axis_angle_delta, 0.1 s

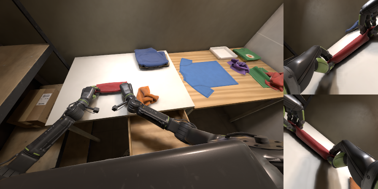R 534 66 825, 60 15 -79, 76 20 62, 0, tips 16 44 122, 20 61 126, 3 58 125, -12 52 122, -28 53 110. L 536 247 824, 60 -15 -79, -77 18 -62, 0, tips 17 -44 122, 22 -60 126, 4 -57 126, -12 -52 122, -28 -54 110. Base. Head -8 55. Camera 93 -8 1374, 57 -8 -82, -14 -99 0

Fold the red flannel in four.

right position: 0.0 0.0 0.1; gripper: 0.0; thumb: 0.2 2.1 -1.1; index: 0.0 -1.9 -0.8; middle: 0.1 -0.8 -0.4; ring: 0.0 0.0 0.0; little: 0.0 0.0 0.0
left position: -0.1 0.0 0.0; thumb: 0.1 -2.1 -1.0; index: -0.2 1.8 -0.7; middle: 0.0 0.8 -0.4; ring: 0.0 -0.1 0.0; little: 0.0 0.0 0.0
base: 0.0 0.0 0.0
